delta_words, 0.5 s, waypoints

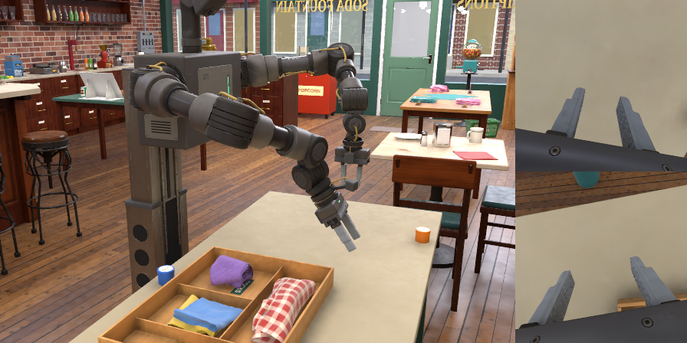R 244 520 1223, 53 83 -17, -32 1 -95, 69. L 321 504 1692, 0 100 0, 91 1 -42, 40. Base. Camera 657, 0 26 96, 100 0 0

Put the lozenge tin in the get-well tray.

R right 2 away 4 tipaway 0 L away 4 tipaway 0 B500500645
